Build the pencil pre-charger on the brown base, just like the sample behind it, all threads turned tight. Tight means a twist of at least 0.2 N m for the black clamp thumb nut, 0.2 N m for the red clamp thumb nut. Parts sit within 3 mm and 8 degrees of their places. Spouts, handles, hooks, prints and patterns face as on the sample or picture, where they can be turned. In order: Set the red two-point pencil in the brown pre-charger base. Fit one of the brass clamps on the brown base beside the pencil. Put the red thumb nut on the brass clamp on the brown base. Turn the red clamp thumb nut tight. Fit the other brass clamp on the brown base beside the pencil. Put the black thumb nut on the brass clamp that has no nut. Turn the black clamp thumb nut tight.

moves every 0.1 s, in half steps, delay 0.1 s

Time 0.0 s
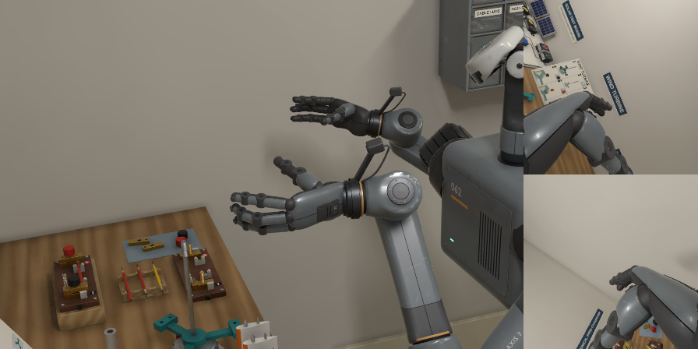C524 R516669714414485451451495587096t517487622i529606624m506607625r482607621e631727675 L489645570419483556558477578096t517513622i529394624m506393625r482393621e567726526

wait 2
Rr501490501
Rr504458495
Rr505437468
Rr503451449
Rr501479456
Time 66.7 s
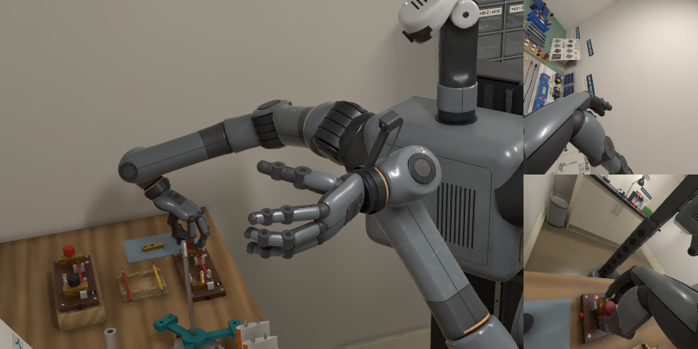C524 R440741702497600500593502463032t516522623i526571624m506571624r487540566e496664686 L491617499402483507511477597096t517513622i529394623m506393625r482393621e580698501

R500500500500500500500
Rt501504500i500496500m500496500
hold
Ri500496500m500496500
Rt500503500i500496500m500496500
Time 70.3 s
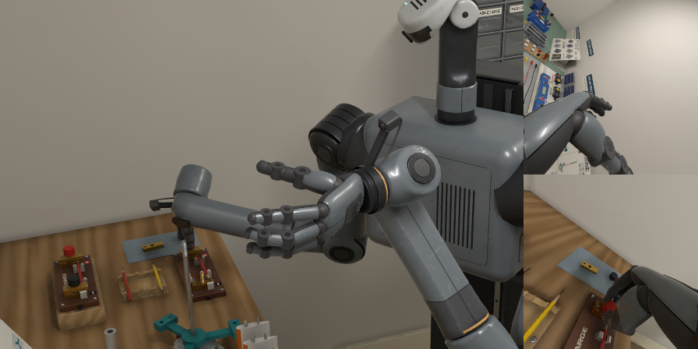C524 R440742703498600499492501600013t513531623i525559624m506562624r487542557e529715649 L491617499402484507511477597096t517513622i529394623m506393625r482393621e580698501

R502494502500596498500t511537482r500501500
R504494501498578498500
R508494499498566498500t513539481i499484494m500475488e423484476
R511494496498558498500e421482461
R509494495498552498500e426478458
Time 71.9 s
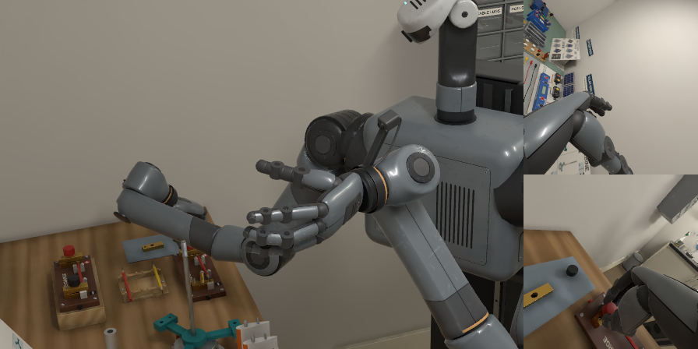C524 R440742703498600499580502559018t512527623i524557624m506565625r486543557e489711633 L491617500402484507511477597096t517513622i529394623m506393625r482393621e580698501

R501486496500476500500t501496500i501508500m500506500r500499502e503506478
R498476498500452498500t503496500i501511500m500504500r500499505e507512459
R496470499500432498500t504498500i501511500m500501500r500499505e524518463
R489472504500420498500t503500500i500504500m500499499r500499505
R466484525502420500500t501501500r500499505
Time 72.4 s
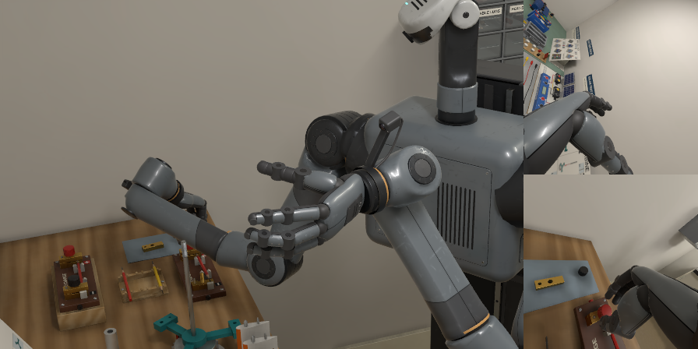C524 R440737703499600499551501586030t516523623i526570624m506569625r487542561e492713626 L491617499402483507511477597096t517513622i529394623m506393625r482393621e580698501

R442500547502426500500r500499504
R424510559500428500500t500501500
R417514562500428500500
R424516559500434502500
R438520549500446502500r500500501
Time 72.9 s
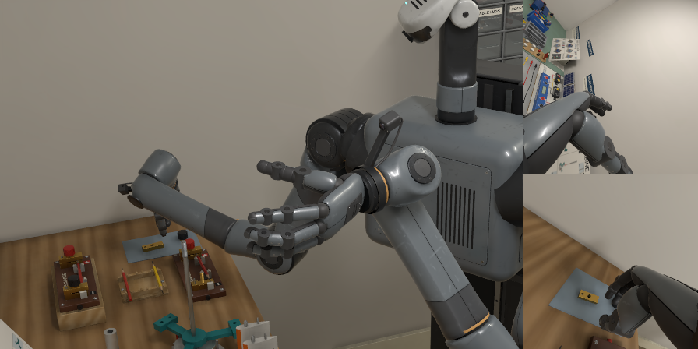C524 R422738717500600499484501599028t516524623i526569624m506568624r487541566e496713637 L491617499402483507511477597096t517513622i529394623m506393625r482393621e580698501

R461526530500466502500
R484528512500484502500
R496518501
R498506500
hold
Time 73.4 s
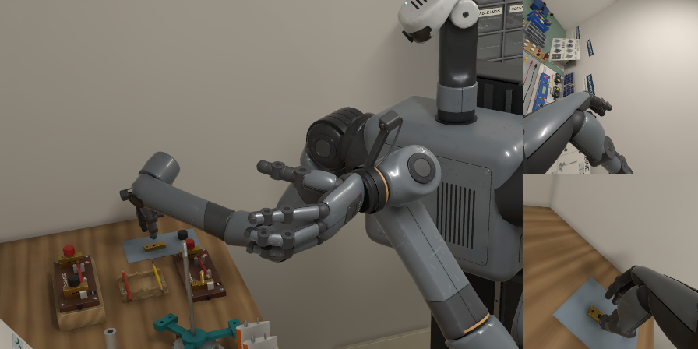C524 R415743722499600499463501593028t516525623i526569624m506568624r487541567e495710645 L491617499402483507511477597096t517513622i529394623m506393625r482393621e580698501

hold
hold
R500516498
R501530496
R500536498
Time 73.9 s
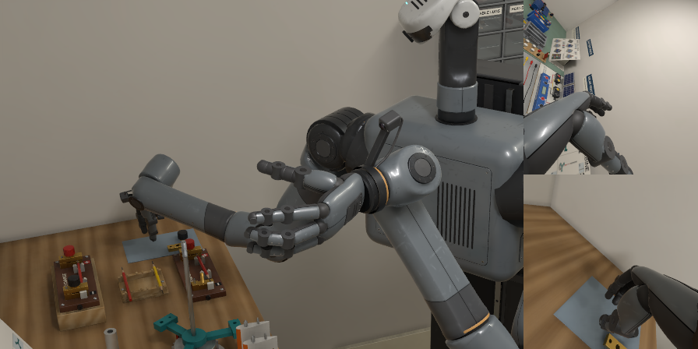C524 R415746722499600499463501593028t516525623i526569624m506568624r487541567e495710645 L491617499402483507511477597096t517513622i529394623m506393625r482393621e580698501

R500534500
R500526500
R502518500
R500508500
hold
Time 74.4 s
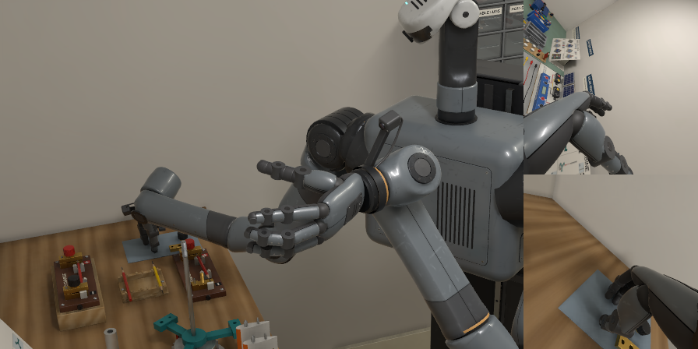C524 R415752722499600499463500593028t516524623i526569624m506568624r487541567e496710644 L491617499402483507511477597096t517513622i529394623m506393625r482393621e580698501

hold
hold
R500484500t501500500
R502466500
R512456498502502500500
R527462494500504500500
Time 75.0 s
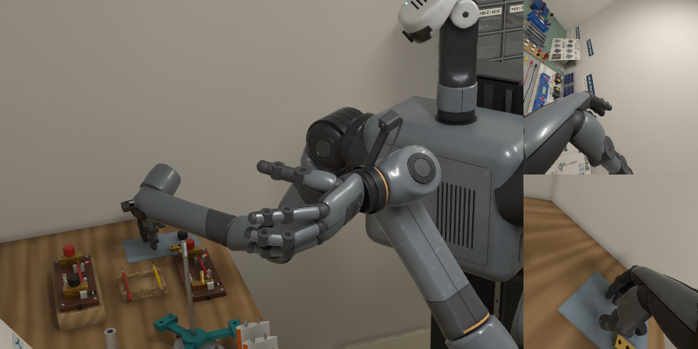C524 R415749722499600499463501593028t517525623i526569624m506568624r487541567e496710644 L491617499402483507511477597096t517513622i529394623m506393625r482393621e580698501

R544478491500508500500
R554494488500510500500
R553500488498510500500
R542500490498508498500
R523500496500506498500
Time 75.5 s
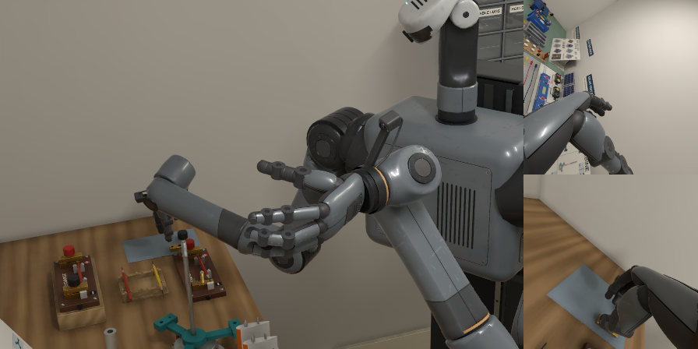C524 R427744720498600499469500595028t517525623i526569624m506568624r487541567e502715640 L491617499402483507511477597096t517513622i529394623m506393625r482393621e580698501

hold
R500500500
hold
hold
R500514498500498500500
R498528498
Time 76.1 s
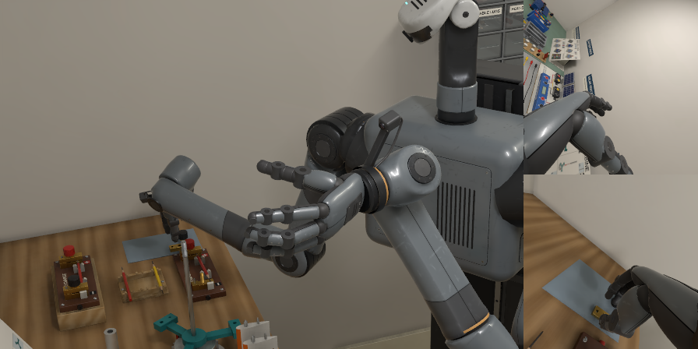C524 R430744719499600499472500596028t517525623i526569624m506568624r487541567e504716639 L491617499402483507511477597096t517513622i529394623m506393625r482393621e580698501

R500534500
R500530500
R500524500
R500516500500500502500
hold
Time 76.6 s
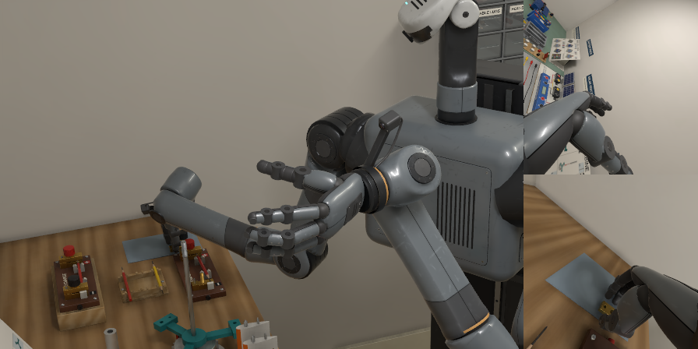C524 R429752719499600499471500596028t517525623i526569624m506568624r487541567e505716638 L491617499402483507511477597096t517513622i529394623m506393625r482393621e580698501

R502504498
hold
R500500500
Rt500502500i500498500m500498500
Rt500504500i500496500m500496500
Rm500496500
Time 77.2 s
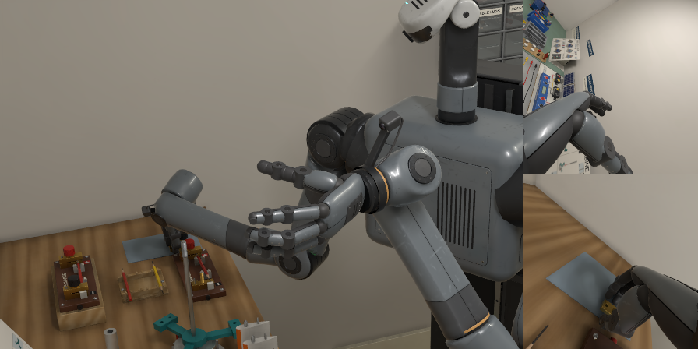C524 R430753719499600499471500596027t517525623i526569624m506568624r487541567e506716638 L491617499402483507511477597096t517513622i529394623m506393625r482393621e580698501

Rt500503500i500496500m500496500
Rt500503500i500496500m500496500
Rt500503500i500495500m500496500
Rt499503500i500495500m500501500
R500502500t499499500i500495500
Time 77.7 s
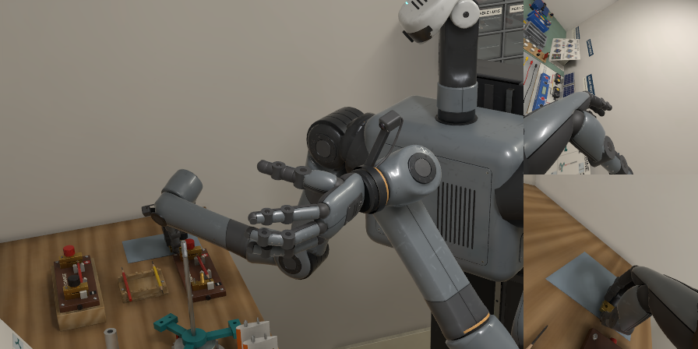C524 R430753719498600499471500596017t517530623i525563625m506562625r487541567e505716638 L491617499402483507511477597096t517513622i529394623m506393625r482393621e580698501

Rt500501500i500499500m500499500
Rt501507499i500497499m500495499r500500499
Rt502514497i500494498m500493498r500500497
Rt502516495i499492497m500493497
Rr500500497
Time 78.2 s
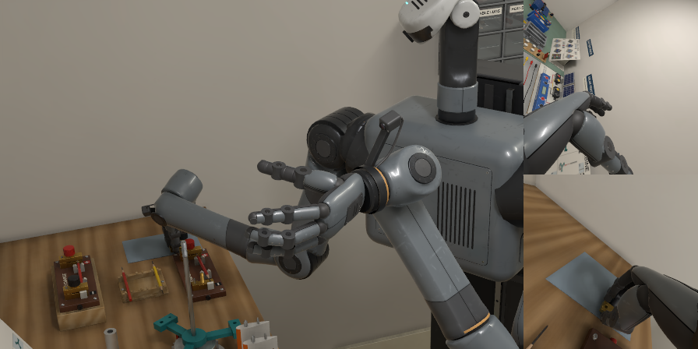C524 R430752719498600499471500596015t517530624i525561625m506561624r487541566e505716638 L491617499402483507511477597096t517513622i529394623m506393625r482393621e580698501

Rt502516495i499492497m500492497r500500497
R500498502r500500497
R500482502r500500497
R500460500r500500497
R500434498
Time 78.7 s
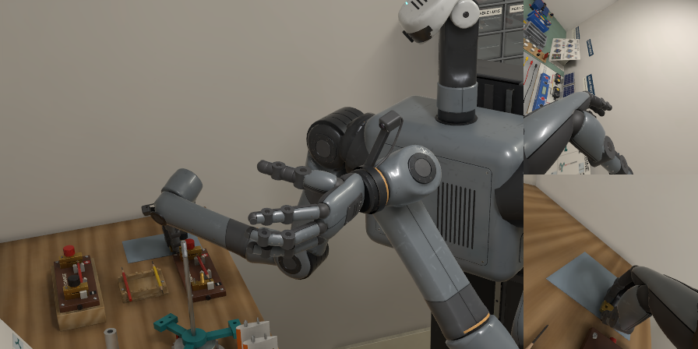C524 R430751719499600499471501596013t517531623i525561624m506561624r487541561e505716638 L491617499402483507511477597096t517513622i529394623m506393625r482393621e580698501

R506418491r500501497
R513428470
R521450445
R529474418r500501499
R537490396
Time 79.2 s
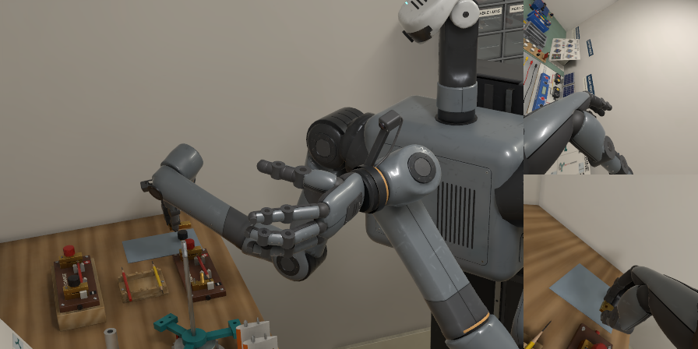C524 R432734712498600499471500596013t517531623i525561624m506561624r487542557e505717635 L491617500402483507511477597096t517513622i529394623m506393625r482393621e580698501

R540498387498502498500
R541500385e558512428
R538500387e579510460
R537502393e593506490
R534506412498502500500e579502502
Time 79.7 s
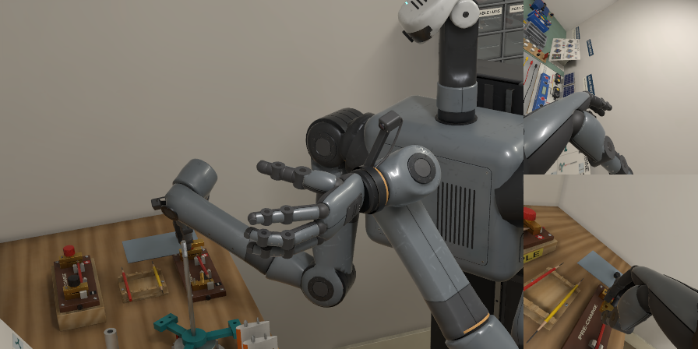C524 R442732683499600500472500596013t517531623i525560624m506561624r486542556e520721617 L491617499402483507511477597096t517513622i529394623m506393625r482393621e580698501

R524510439e554498503
R512516465e534498505
R503522484e521498509
R501516496e511500508
R502506500
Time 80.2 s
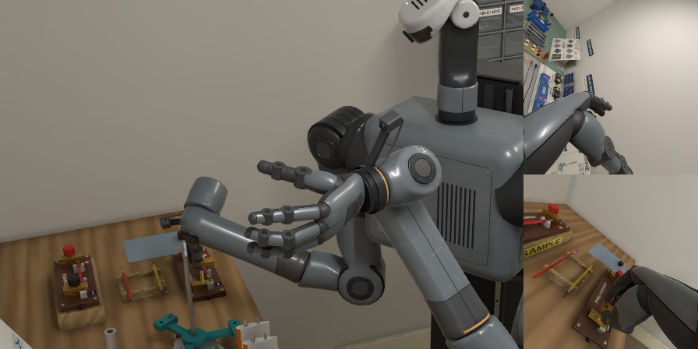C524 R447736668499600500473500596013t517531623i525560624m506561624r486542556e534721618 L491617499402483507511477597096t517513622i529394623m506393625r482393621e580698501

hold
hold
hold
hold
R498506500e501500508
R496510499e504500515
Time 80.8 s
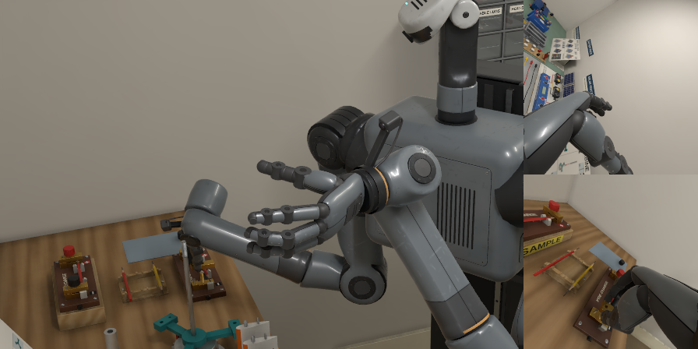C524 R448736668499600499473500596013t517531623i525560624m506561624r486542556e535721619 L491617499402483507511477597096t517513622i529394623m506393625r482393621e580698501

R496512501500502500500e505498517
R498510502e507498517
R500510500e508498515
R500508500t503517495e508498515
R500506500e507498517
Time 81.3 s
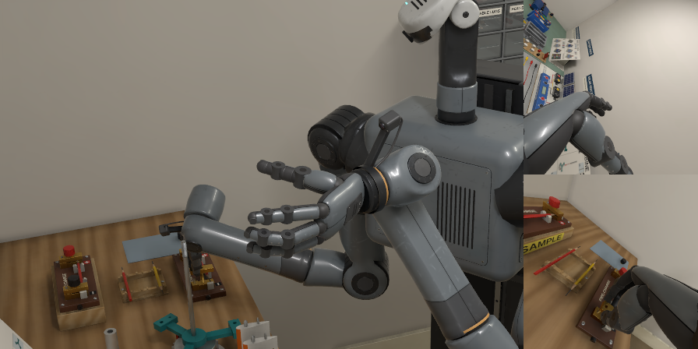C524 R447739669499600499474500596013t517531623i525560624m506561624r486542556e537721623 L491617499402483507511477597096t517513622i529394623m506393625r482393621e580698501

R500506498e507498517
R502504500e507498517
R500504500e505498517
hold
hold
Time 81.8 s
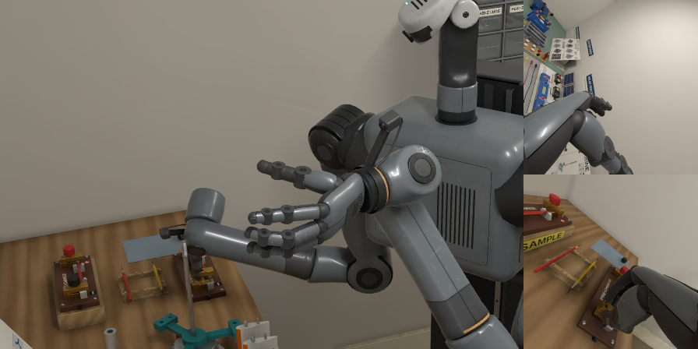C524 R447741669499600500474500596013t518531623i525561624m506561624r486542556e539720628 L491617499402483507511477597096t517513622i529394623m506393625r482393621e580698501

hold
R500502500e503498509
R500506500e506496515
R500508500e507496517
R500510500e507496517
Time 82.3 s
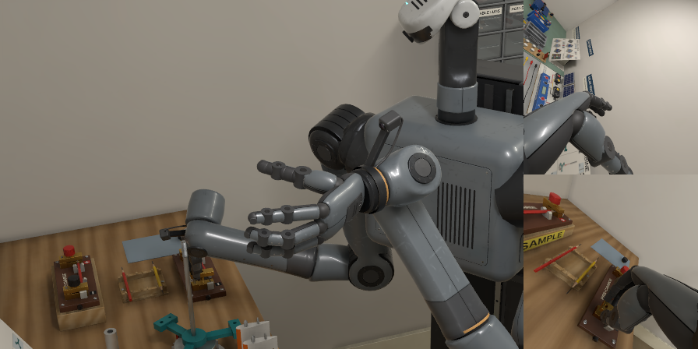C524 R447742669499600499474500596013t518531623i525561624m506561624r486542556e539720630 L491617499402483507511477597096t517513622i529394623m506393625r482393621e580698501

R500512498e508496515
R502514498e508496515
R500512500e507496517
R500508500e503496517
Re502498511
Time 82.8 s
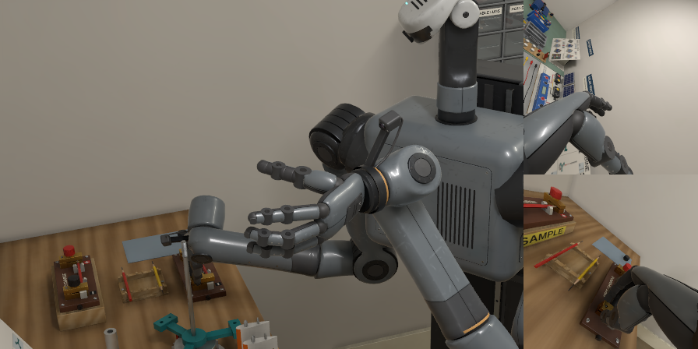C524 R447745669499600500474500596013t518532623i525561624m506561624r486542556e542718634 L491617499402483507511477597096t517513622i529394623m506393625r482393621e580698501

hold
hold
R500502500t501508498i500496499m500496499
Rt500501500i500499500m500499500e502496512
R502502498t500499500i500501500m500501500
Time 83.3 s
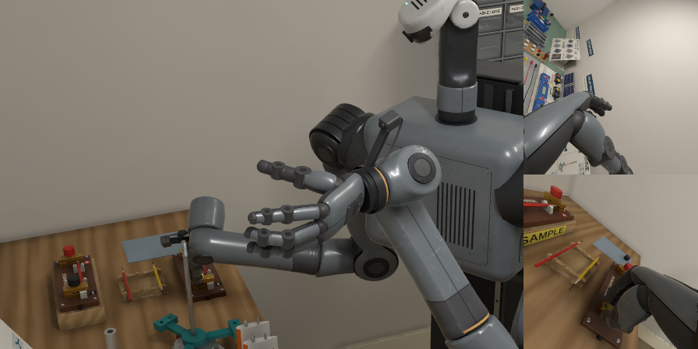C524 R447745669499600500474500596013t518531623i525561625m506561625r486542556e542718636 L491617499402483507511477597096t517513622i529394623m506393625r482393621e580698501

R502498500t500499500i500502500m500502500
R500482500t500498500i500502500m500502500e497496522
R500462502t500497500i500503500m500502500e495490542
R499452508500494498500t500493500i501507500m500508500r500499504e494486550
R497450522500484498500r500498506e497484546
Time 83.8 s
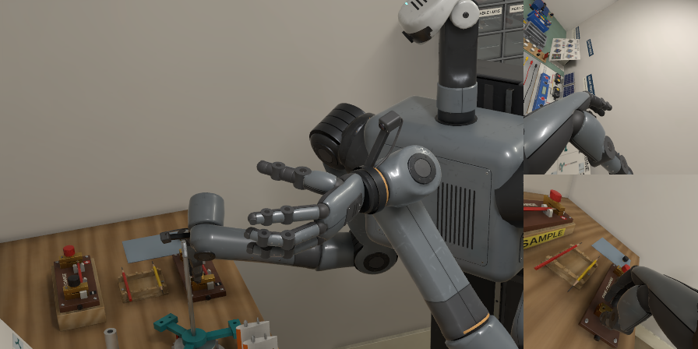C524 R447741669499600500474500596020t517528624i525564625m506564625r486542556e542717642 L491617499402483507511477597096t517513622i529394623m506393625r482393621e580698501

R489466555500462500500r500498507e522462580
R482488586500438500500r500499505e549424623
R479500604498426500500i500501500r500500504e552408618
R478502610498422500500e539418585
R476500612500420502500e517440557
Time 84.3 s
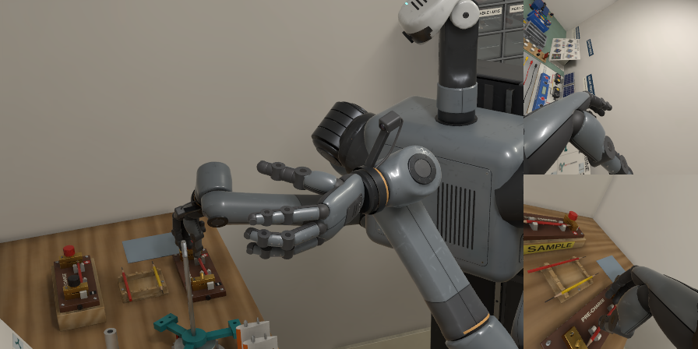C524 R443735685500600500437501577032t517523624i526571625m506571625r487540565e549702666 L491617499402483507511477597096t517513622i529394623m506393625r482393621e580698501

R476498612499420504500r500500501e495456546
R476498612499422504500e470462546
R478498614502424502500e449454553
R476500612502426502500e424462547
R478504600499432504500e405468536
